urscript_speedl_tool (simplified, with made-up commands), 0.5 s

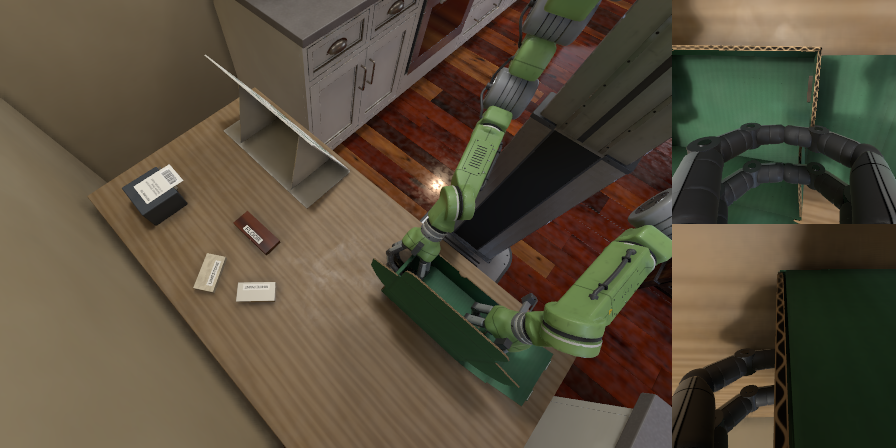R 190 811 222, -38 82 -42, 73 0 -68, 4, tips 19 -8 129, 18 12 130, -18 11 132, -18 -9 130. L 355 764 70, -18 98 9, 71 19 -68, 0, tips 18 5 129, 18 -5 130, -18 -5 127, -18 6 126. Base. Camera 1625, 2 91 41, 100 -2 0

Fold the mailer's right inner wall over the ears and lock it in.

right: speedl(in_tool([-0.010, 0.001, 0.006, 0.01, -0.15, 0.02]), a=5)
right: rq_move(255)
right: set_thumb([0.001, -0.020, 0.015])
right: set_index([0.000, 0.031, 0.023])
right: set_middle([0.000, 0.030, 0.026])
right: set_ring([0.000, -0.029, 0.024])
left: speedl(in_tool([0.001, 0.000, 0.000, 0.00, 0.00, 0.00]), a=5)
left: rq_move(255)
left: set_thumb([0.000, 0.000, 0.000])
left: set_index([0.000, 0.000, 0.000])
left: set_middle([0.000, 0.000, 0.000])
left: set_ring([0.000, 0.000, 0.000])
set_base([0.000, 0.000, 0.000])
